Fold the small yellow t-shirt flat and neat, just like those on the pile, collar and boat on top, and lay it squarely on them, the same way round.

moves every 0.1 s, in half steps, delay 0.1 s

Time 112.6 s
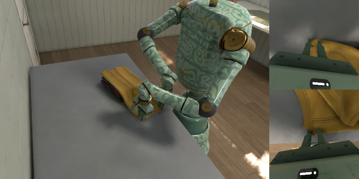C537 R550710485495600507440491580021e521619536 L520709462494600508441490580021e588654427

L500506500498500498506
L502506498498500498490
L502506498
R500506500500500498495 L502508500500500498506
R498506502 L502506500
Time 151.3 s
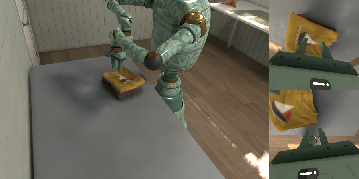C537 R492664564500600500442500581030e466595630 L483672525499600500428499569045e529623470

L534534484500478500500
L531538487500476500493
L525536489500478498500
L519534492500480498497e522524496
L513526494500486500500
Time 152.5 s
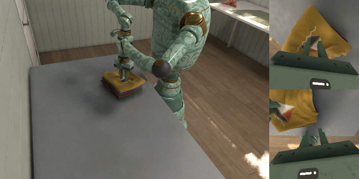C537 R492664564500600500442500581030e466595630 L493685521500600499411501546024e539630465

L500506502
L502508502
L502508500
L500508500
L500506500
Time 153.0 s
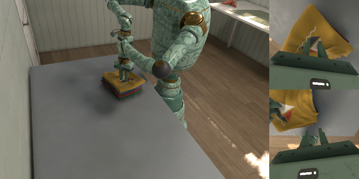C537 R492664564500600500442500581030e466595630 L493687521500600499412501547024e539631466

L500506500
L502508500
L502508500
L500508500
L500508500
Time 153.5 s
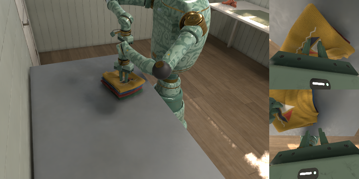C537 R492664564500600500442500581030e466595630 L493689521500600499411501546024e540632466

L500506500
L502506500
hold
L502504500
L500506500
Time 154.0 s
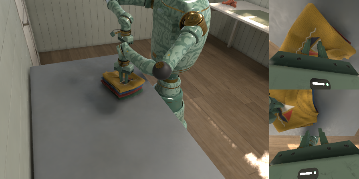C537 R492664564500600500442500581030e466595630 L493690521500600499412500547024e540633466

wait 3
L502506500
hold
hold
L502492498
L502476498500500500503
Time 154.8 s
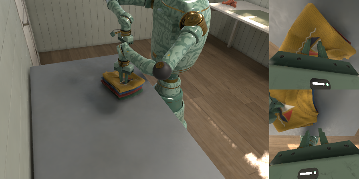C537 R492664564500600500442500581030e466595630 L493691521500600499411500547024e540633466

L500462500500500500503
L500450500500502500526
L500440496502510500500
L499434490502518498530
L498434480502526498500
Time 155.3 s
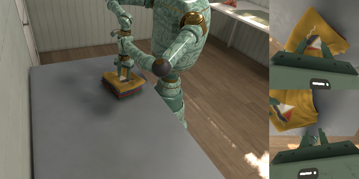C537 R492664564500600500442500581030e466595630 L493678520500600500414500551065e538624463

L497440474500530500521
L497450474500528500500
L497462476500524500510
L500478484500518498500
L501486490500512500500
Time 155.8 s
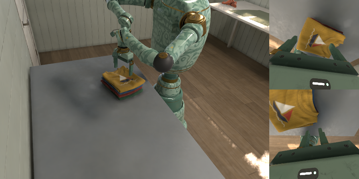C537 R492664564500600500442500581030e466595630 L492666514500600501427500569110e539618459

L500492496500506500500
hold
hold
R501496506500500500505 L509498491500498500500
R499494512500500500514 L520496480
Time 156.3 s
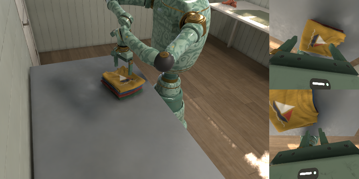C537 R492664564500600500442500581030e466595630 L492664513500600500431500573110e539617459

R498490520500502502500 L531492468500496500500
R497488528500502502513 L540490457500494500500
R496484535500502500500 L546488447500494500500
R496482539500502500513 L554488442500494500500e570492464
R496482541502502500500 L556486439500494498500
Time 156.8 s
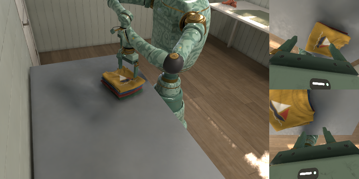C537 R491662570500600499443500582057e466592637 L500662503500600501429499570110e551614451

R496482541502502500513 L557486437500494498500
R496482541500502500500 L555486437498492498500
R496482541500504500513e509496545 L555486437498492500500
R494484541 L555488437500494500500
R494484541502502500509 L555488437500494498500
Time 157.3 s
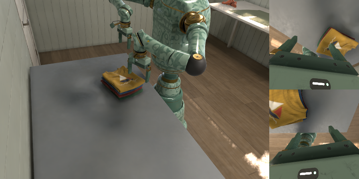C537 R490656582500600499445501583096e469589652 L516658485499600500424500565110e578608442

R496484537502502500500 L550488444500494498500
R497486530502502500505 L543488451500494500500
R498490522 L534492464
R498494516500502500500 L525494475500496498500
R499496510 L513496487
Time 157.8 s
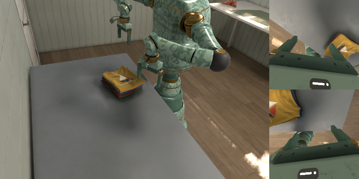C537 R489653590500600500446500584110e471587660 L528656472500600500421500562110e594601442

hold
hold
hold
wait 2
R498500500
hold
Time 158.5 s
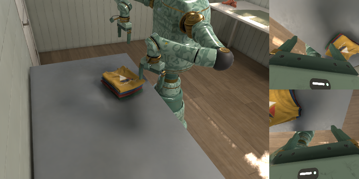C537 R489653591500600500447500584110e472587661 L528655471501600500421500561110e595601442

hold
hold
hold
hold
hold
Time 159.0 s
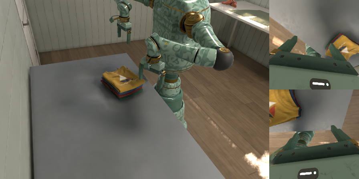C537 R489653591500600500447500585110e472587661 L528655471500600500421500561110e595601442

hold
hold
hold
hold
hold
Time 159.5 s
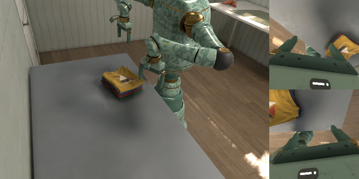C537 R489653591500600500447500585110e472587661 L528655471500600500421500561110e595601442

done
